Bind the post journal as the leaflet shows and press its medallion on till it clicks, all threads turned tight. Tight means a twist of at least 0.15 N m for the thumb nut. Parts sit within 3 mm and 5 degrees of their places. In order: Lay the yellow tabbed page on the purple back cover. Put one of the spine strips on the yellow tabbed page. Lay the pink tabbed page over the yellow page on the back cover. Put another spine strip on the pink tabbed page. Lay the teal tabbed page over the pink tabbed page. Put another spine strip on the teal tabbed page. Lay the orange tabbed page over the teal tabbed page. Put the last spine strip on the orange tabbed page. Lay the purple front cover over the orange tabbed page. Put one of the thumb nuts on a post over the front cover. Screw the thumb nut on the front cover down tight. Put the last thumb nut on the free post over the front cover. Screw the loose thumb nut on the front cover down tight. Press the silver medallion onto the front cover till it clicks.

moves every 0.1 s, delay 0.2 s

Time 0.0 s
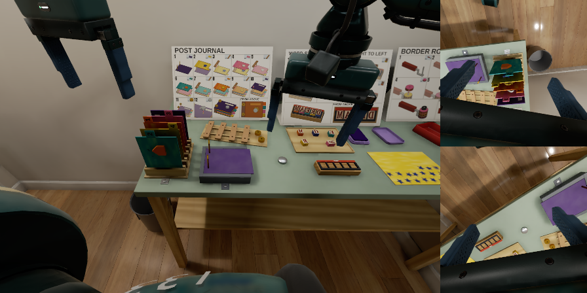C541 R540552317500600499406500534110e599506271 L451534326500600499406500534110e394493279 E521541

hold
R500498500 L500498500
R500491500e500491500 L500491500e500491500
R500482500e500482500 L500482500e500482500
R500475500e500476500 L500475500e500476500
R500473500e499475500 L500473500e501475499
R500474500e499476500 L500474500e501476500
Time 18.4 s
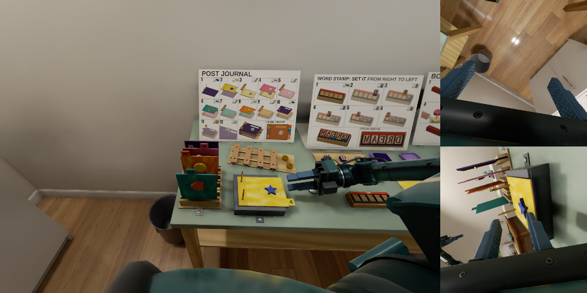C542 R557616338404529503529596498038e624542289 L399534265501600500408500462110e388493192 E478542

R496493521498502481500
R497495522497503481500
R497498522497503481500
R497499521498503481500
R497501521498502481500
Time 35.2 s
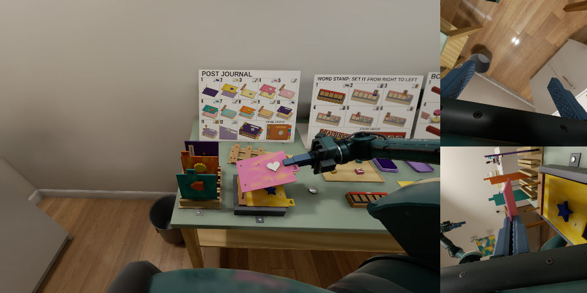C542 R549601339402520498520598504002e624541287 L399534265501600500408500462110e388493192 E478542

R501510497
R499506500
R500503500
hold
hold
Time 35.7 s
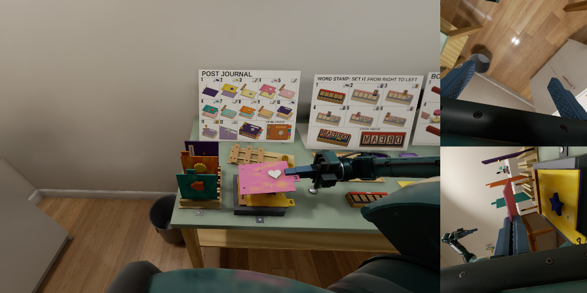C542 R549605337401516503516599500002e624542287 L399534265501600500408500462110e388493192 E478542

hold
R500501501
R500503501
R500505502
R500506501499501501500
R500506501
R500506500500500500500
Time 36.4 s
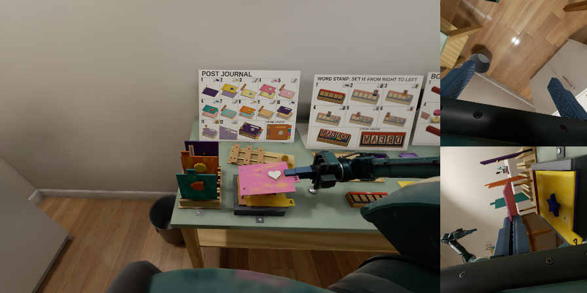C542 R549607338401516503516599499002e624543289 L399534265501600500408500462110e388493192 E478542

R499506500
R499505500
hold
hold
hold
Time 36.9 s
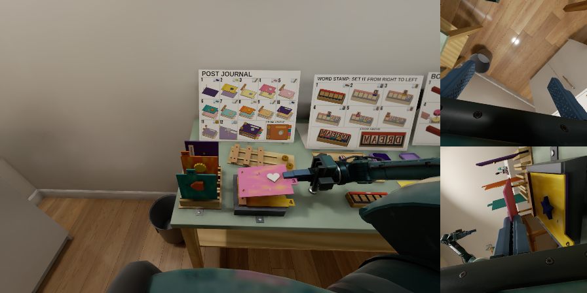C542 R549609338401516503516599499002e623544290 L399534265501600500408500462110e388493192 E478542

R500507500500500498500
R499513500500500497500
R499517500500500496500
R500515500500500496540
R500510500500500497540
R500504500500501499540
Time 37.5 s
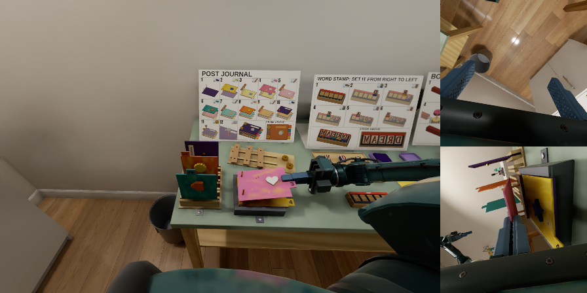C542 R549615338402521503521598499002e622546292 L399534265501600500408500462110e388493192 E478542

R500500500500500500533
hold
R500500500500500500500
hold
hold
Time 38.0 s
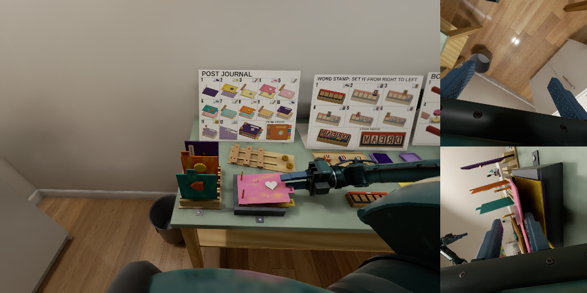C542 R549616338402522503522598499043e622546292 L399534265501600500408500462110e388493192 E478542

hold
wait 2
R512499500
R523499500500500499493
R525496503499501496500
R517491508499501492500
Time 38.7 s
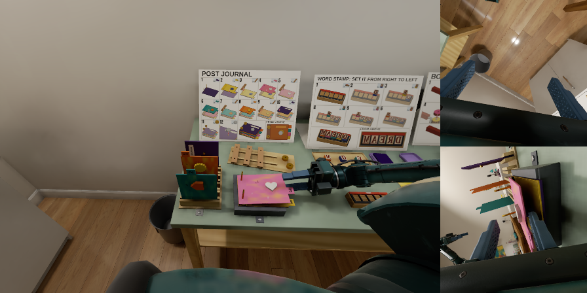C542 R555616338403523503523597499038e622545291 L399534265501600500408500462110e388493192 E478542

R505485514499501487500
R494481519498501483500
R490482521498501481500
R490486523498502480500
R491493523498502480500
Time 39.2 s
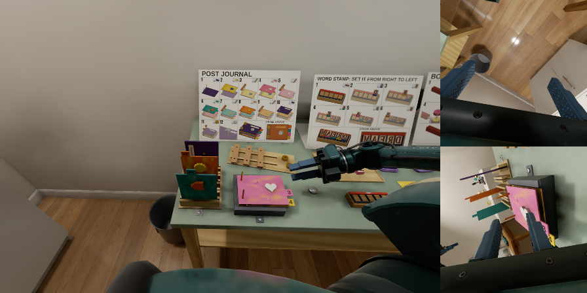C542 R556609345411545503545589496038e625540286 L399534265501600500408500462110e388493192 E478542

R491498522498502481500
R491502522498502480500
R491505522498503480500
R491507522498503480500
R492508522498503480500
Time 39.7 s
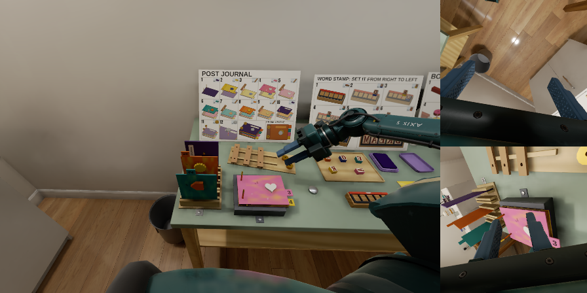C542 R550608356432573504573568491038e622542292 L399534265501600500408500462110e388493192 E478542

R493510522498502480500
R493511521498502480500
R493511521498503480500e473501533
R492511521498503480500
R492510522498502480500
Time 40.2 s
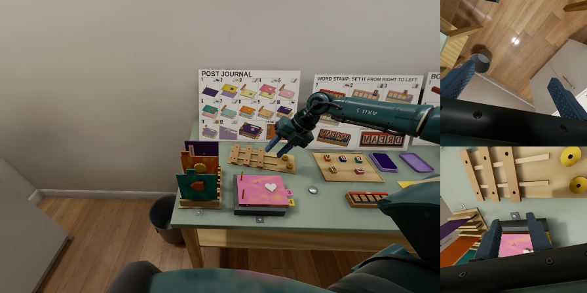C542 R546613368462593503592538486038e611544307 L399534265501600500408500462110e388493192 E478542

R493510521498502481500
R493510520498502481500
R493509519498502483500
R495506512499501488500
R499502505
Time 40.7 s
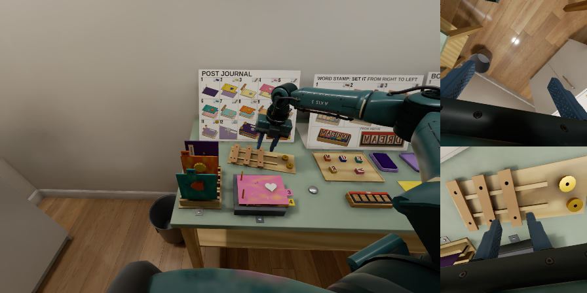C542 R542618379498600500598502482038e592545322 L399534265501600500408500462110e389492192 E478542

hold
hold
R499500500
hold
R499503500
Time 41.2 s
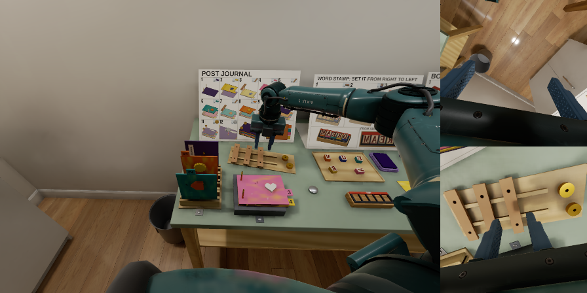C542 R542618380500600500598500482038e589545324 L399534265501600500408500462110e388492192 E478542

R500516500
R500529500
R500531500
R500524500500499500500
R500514500
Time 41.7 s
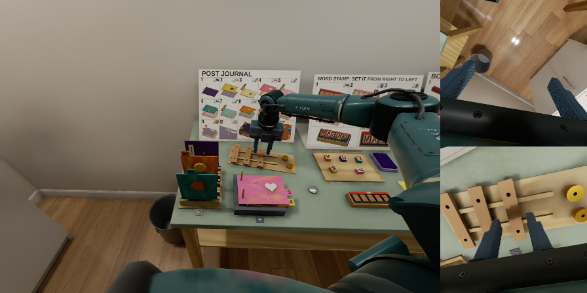C542 R542628380500600500598500482038e587549324 L399534265501600500408500462110e388492192 E478542

hold
R500500500
hold
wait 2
R500500500500500500462
hold
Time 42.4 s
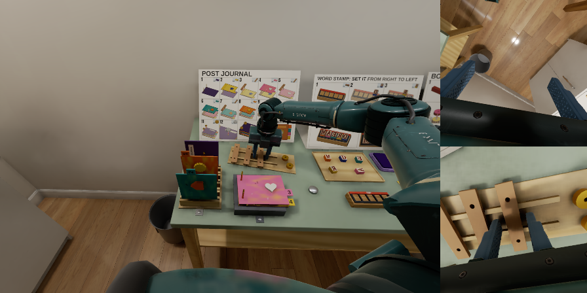C542 R542631380500600500599500483037e587550325 L399534265501600500408500462110e388493192 E478542

hold
hold
hold
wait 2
R499484495
R498468489500499500500
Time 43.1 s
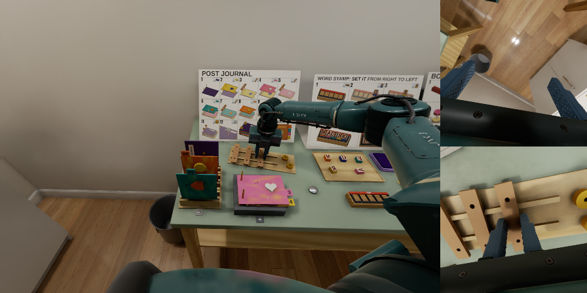C542 R542631380500600500599500483021e587550325 L399534265501600500408500462110e388493192 E478542

R496460477500498500500
R495465464499496500500
R494472456499496500500
R493478451500495500500e523488485
R493484448500495500500e518490487
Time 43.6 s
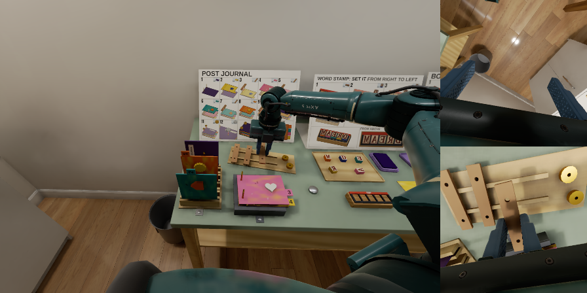C542 R540614366500600500599500487021e597543319 L399534265501600500408500462110e388493192 E478542

R492488447499495500500
R493491448499495500500
R493492452499495500500
R495495468
R498498486
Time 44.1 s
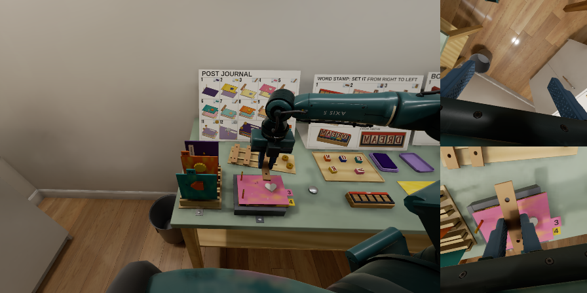C542 R537608342500600501600500496021e606540313 L399534265501600500408500462110e388493192 E478542

hold
hold
hold
R478502500
R459504501
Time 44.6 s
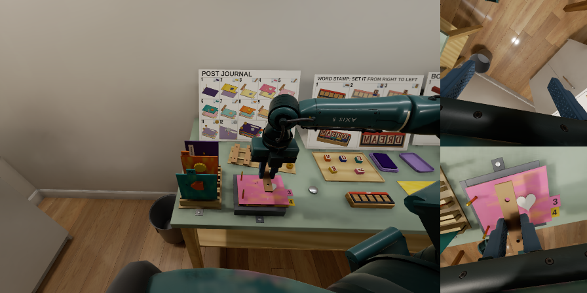C542 R535607336500600500600500497021e606540312 L399534265501600500408500462110e388493192 E478542

R457508501501500499500
R469510501
R484507500
hold
hold
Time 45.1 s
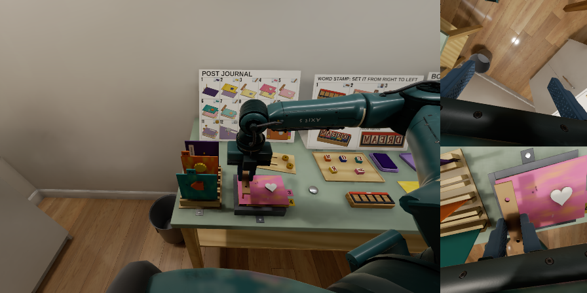C542 R520611336501600501600499497021e592542323 L399534265501600500408500462110e388493192 E478542

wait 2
R500501500
R500502500
R500503500
R500504500500499500500
R500505500
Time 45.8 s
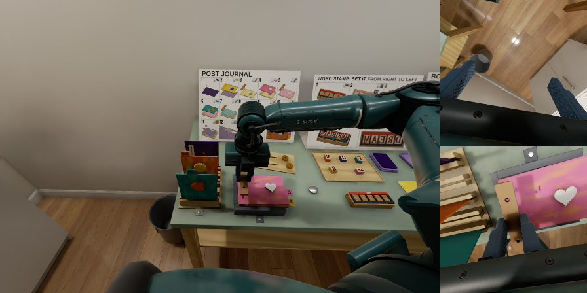C542 R520611336501600501600500497021e592543322 L399534265501600500408500462110e388493192 E478542

R500505500
R500504500
hold
hold
hold
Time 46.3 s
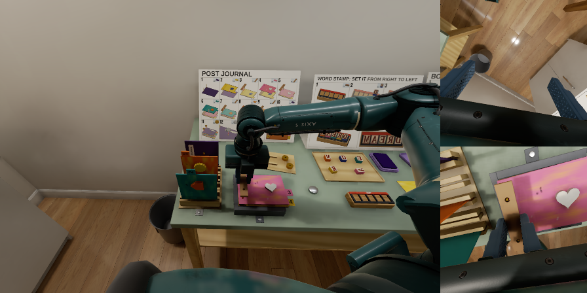C542 R520613336500600501600500498021e592543323 L399534265501600500408500462110e388493192 E478542

R500509500e498500501
R500518500
R500522500
R500520500500500500510
R500512500500500500508
R500505500
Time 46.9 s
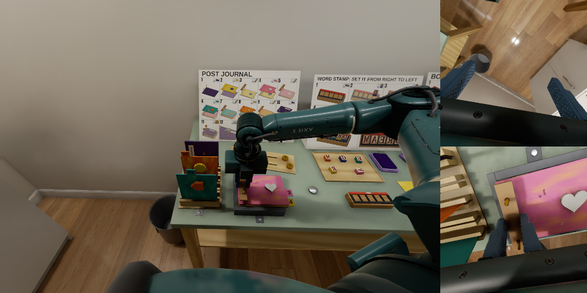C542 R520620336501600501600499498021e591546323 L399535265501600500408500462110e388493192 E478542

hold
hold
hold
R500476500
R499454499500498500493
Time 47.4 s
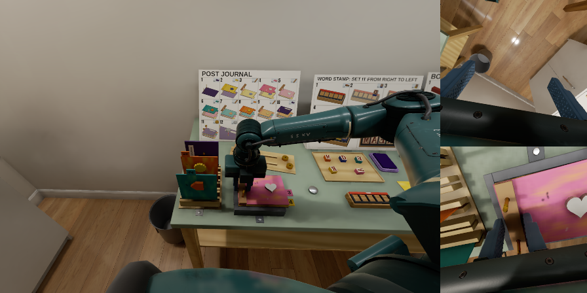C542 R520623336501600501600499498029e591547323 L399534265501600500408500462110e388493192 E478542

R493444498500491500500
R489448497500485500500e494478504 Le500500501
R485450498500481500500e491477505
R485454497499481499500
R485461497499480499500
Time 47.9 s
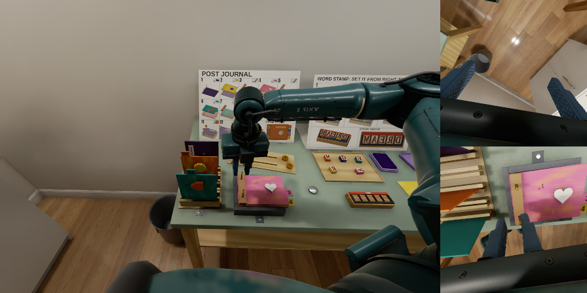C542 R516597335500600501599500516022e590536324 L399534265501600500408500462110e388493192 E478542

R485469497500480500500
R485477497500480500500
R484483497500481500500
R485489497500481500500
R485493497500481500500
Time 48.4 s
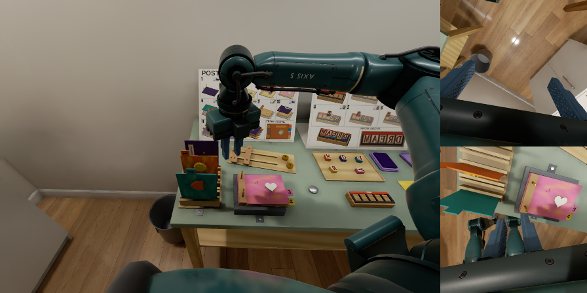C542 R508581334500600501587499550022e582530327 L399534265501600500408500462110e388492192 E478542

R485497497499480500500
R485499498499480500500
R485501497500480500500
R485502497501481500500
R485504497500481500500
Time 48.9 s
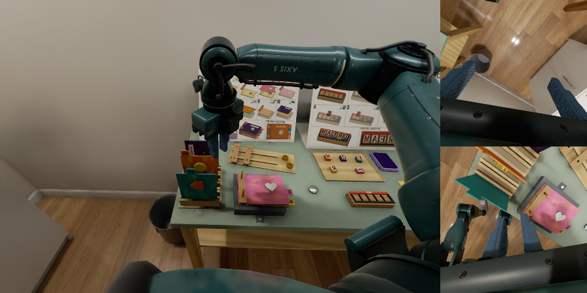C542 R499580332500600500561500579022e575529329 L399534265501600500408500462110e388492192 E478542

R485505498500481500500
R485506498500481500500
R485506497500480500500e485499503
R485505497500480500500
R484505497500481500500
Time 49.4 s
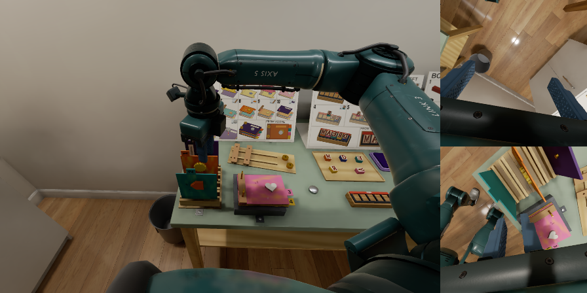C542 R491583330500600500529500596022e567531331 L399534265501600500408500462110e388493192 E478542

R485506497500481500500
R487505498500483500500
R492503499500489500500
R496502499500495500500
hold
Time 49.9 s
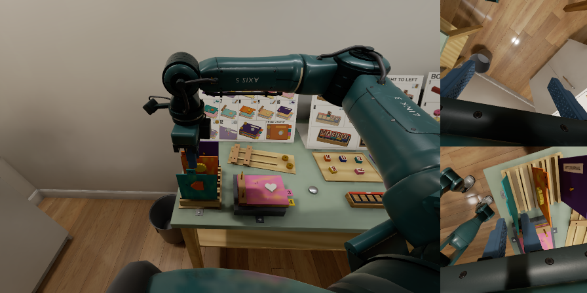C542 R485585329500600500502500600022e560532332 L399534265501600500408500462110e388493192 E478542

R500500500
hold
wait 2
R501510498
R502520497
R502524497
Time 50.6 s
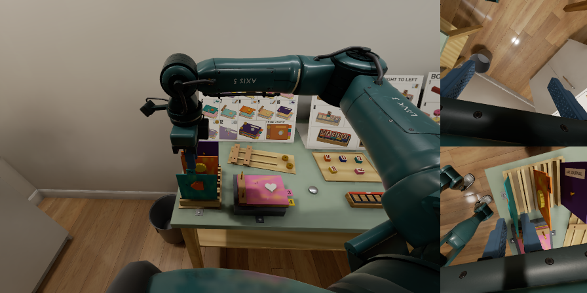C542 R485586329500600500502500600022e560532332 L399534265501600500408500462110e388493192 E478542

R501522499
R500522500
R500521500
R500513500
hold
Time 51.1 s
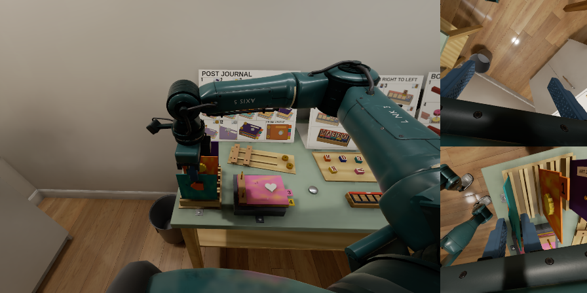C542 R486599328500600500502500600022e561538332 L399534265501600500408500462110e388493192 E478542

hold
R500500500500500500478
hold
hold
hold
hold
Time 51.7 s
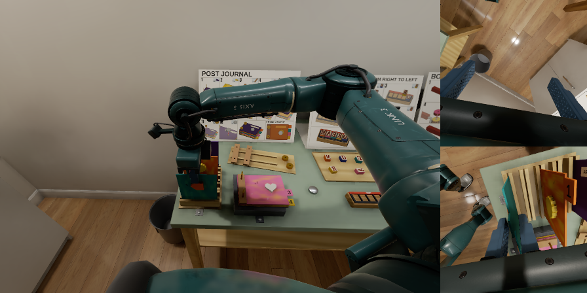C542 R486600328500600500502500600004e561539333 L399534265501600500408500462110e388493192 E478542

hold
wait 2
R500484500
R500468500
R500453500
R502449499
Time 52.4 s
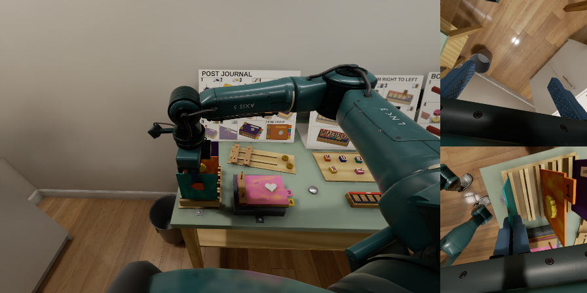C542 R486593328500600500502500600002e561536332 L399534265501600500408500462110e388493192 E478542

R512450500
R526459499
R541472499e540487491
R551485499
R555492500499501500500
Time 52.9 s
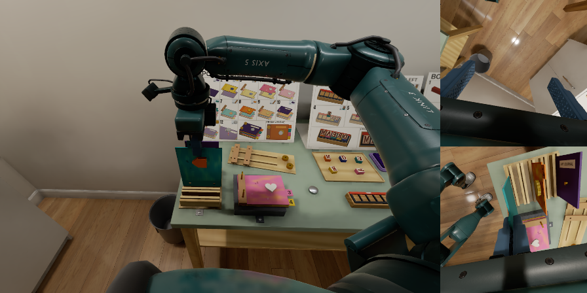C542 R493572328500600500502500600002e570526330 L399534265501600500408500462110e388493192 E478542

R553494501498502502500
R543498505494506505500
R530502509491510508500
R520505512489512510500
R514506513490512511500
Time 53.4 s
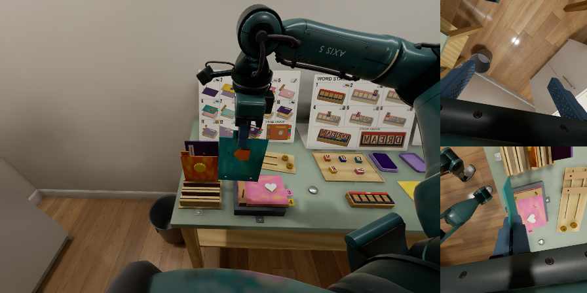C542 R518569330494600495508506600002e595530320 L399534265501600500408501462110e388493192 E478542

R513507512490513511500
R514507511490513510500
R514508510490513511500
R514509509490512511500
R514509508490512511500
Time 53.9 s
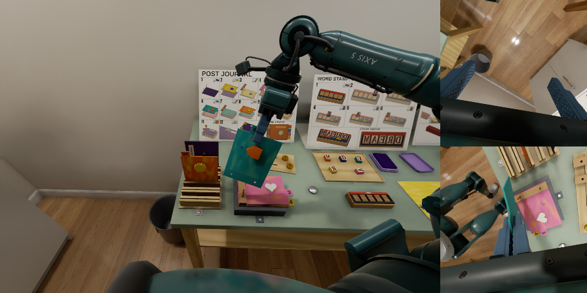C542 R526572336470593479528529591002e607536312 L399534265501600500408501462110e388493192 E478542

R514510508490512511500
R514511507490513511500
R514511506490513511500
R513512505490512511500
R513513504489512511500
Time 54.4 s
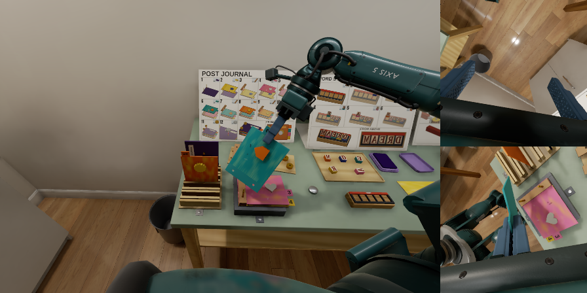C542 R533577340449582473539550578002e616539302 L399534265501600500408500462110e388493192 E478542

R513514503489512511500
R512513502490512510500
R511513501490512510500
R511514500490513511500
R511515499490513511500
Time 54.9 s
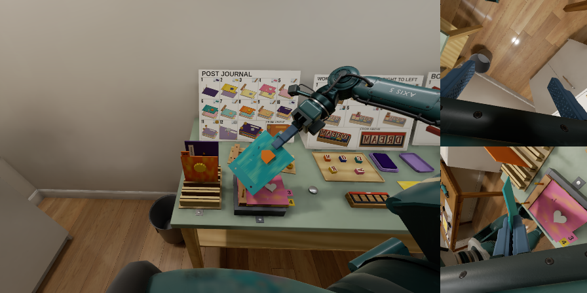C542 R540585342427563473542572555002e621540294 L399534265501600500408500462110e388493192 E478542

R510515498490512511500
R509515498490512511500
R509515497489512511500
R508515496489512511500
R507515495490512511500
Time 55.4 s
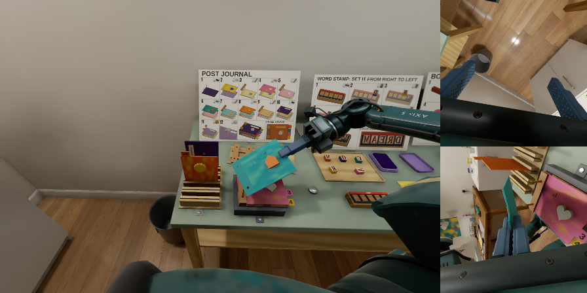C542 R545592341413545480537587533002e624540288 L399534265501600500408500462110e388493192 E478542

R506515495490513511500
R506515494490513511500
R505515494490512511500
R505515494490511510500
R503513496494507506500
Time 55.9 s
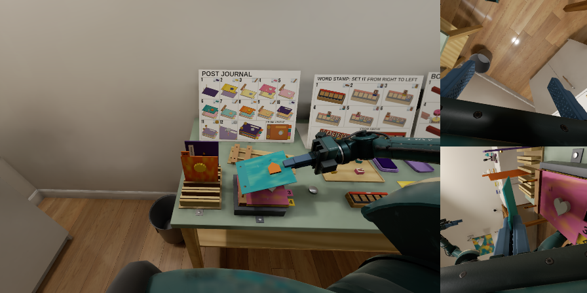C542 R548600338403524495523597508002e625540286 L399534265501600500408500462110e388493192 E478542

R501510498
R500505500
R500503500499500500500
hold
hold
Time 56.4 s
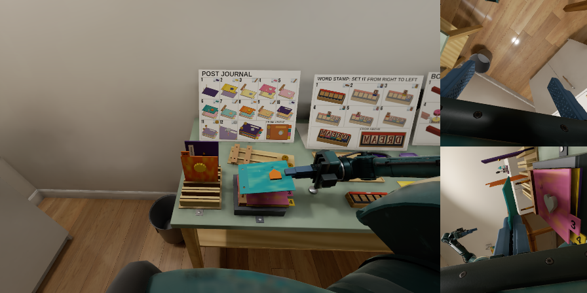C542 R549605337401517502517599499002e624542287 L399534265501600500408500462110e388493192 E478542

hold
R500501500
R500503500501500501500
R500505500
R499506500
R499506500
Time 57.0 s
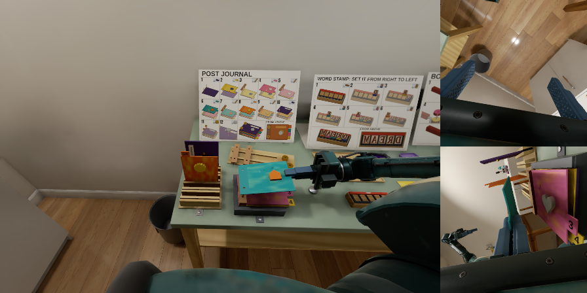C542 R549606337401516502516599499002e624543288 L399534265501600500408500462110e388493192 E478542

R500506500
R500506500
R499505500
R499502500
hold
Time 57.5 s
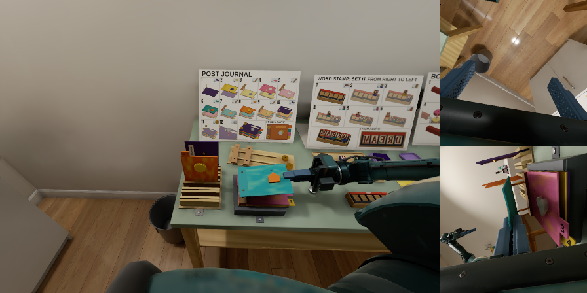C542 R549609337401516502516599499002e623544290 L399534265501600500408500462110e388493192 E478542

hold
R500506500
R499511500500500499500
R499515500
R499514500500500498531
R499509500
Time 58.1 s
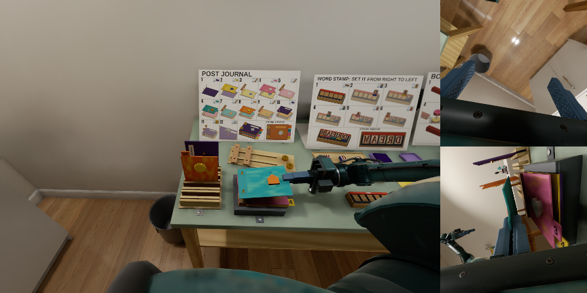C542 R549612337401516502516599499002e622546291 L399534265501600500408500462110e388493192 E478542

hold
hold
hold
hold
hold
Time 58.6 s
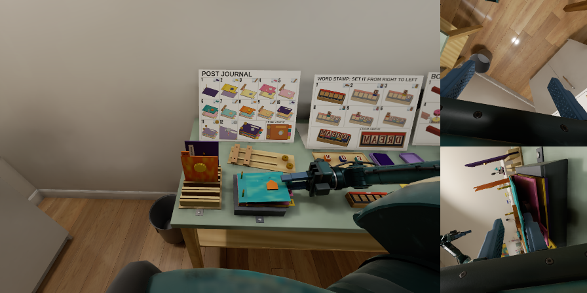C542 R549615337402518502518598499033e622547292 L399534265501600500408500462110e388493192 E478542

hold
R512500500
R522498500500500500505
R524493502500501497500
R517485506499501494500
R503472512498501489500
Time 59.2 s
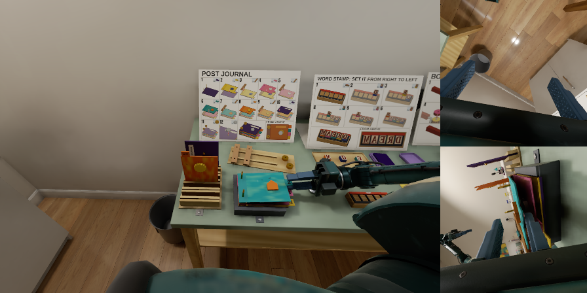C542 R556614337402519503519598499038e623545290 L399534265501600500408500462110e388493192 E478542

R492463518498502485500
R486461521498503482500
R485466521497503482500
R486477521497503482500
R486487521497502482500
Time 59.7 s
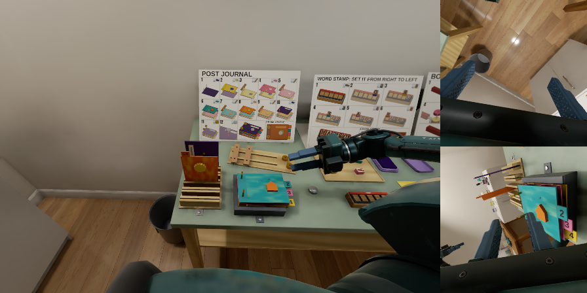C542 R552596347412547505547588494038e627537282 L399534265501600500408500462110e388493192 E478542

R486496522497502481500
R486502522497503481500
R487507522497504481500
R487512522497504482500e484509529 Le500500499
R487515522498503481500
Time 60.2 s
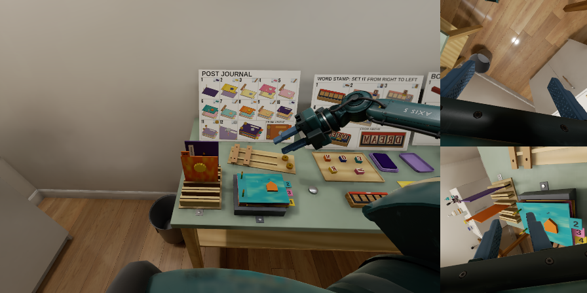C542 R544596358432574505573568488038e622541291 L399534265501600500408500462110e388493192 E478542

R487517522498503481500
R487520521497503481500
R488521521497503482500
R488521521498503482500
R488521521498503481500
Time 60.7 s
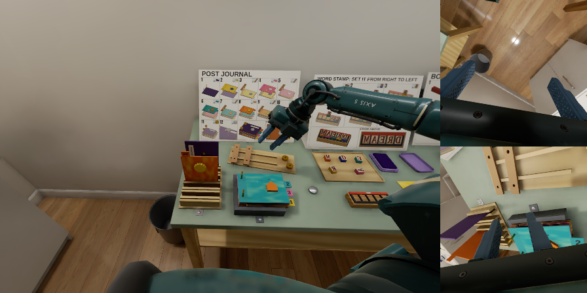C542 R538604368458590504589542482038e610545309 L399534265501600500408500462110e388493192 E478542

R488520521498503481500
R488520521497503482500
R488520520497502482500
R488518518498502483500
R492512511499501489500
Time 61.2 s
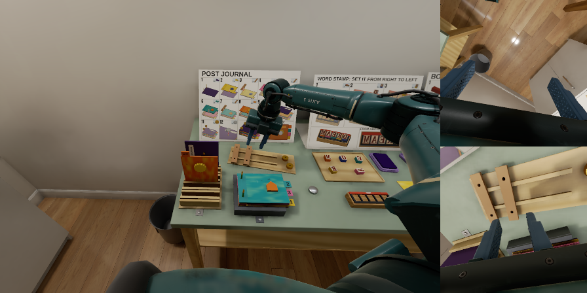C542 R532615379490599501597510477038e588548324 L399534265501600500408500462110e388493192 E478542

R497505505500501495500
hold
hold
hold
R500516500
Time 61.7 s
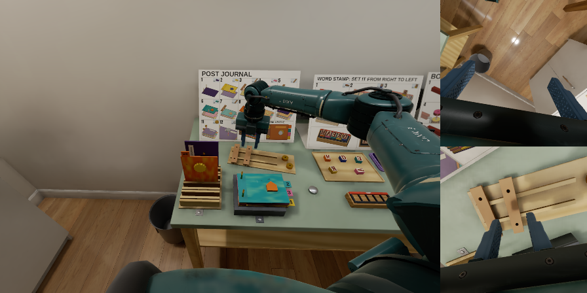C542 R530618382500600500597500475038e579549328 L399534265501600500408500462110e388493192 E478542

R500530501500499501500
R500534500
R500525500e494507501
R500514500
hold
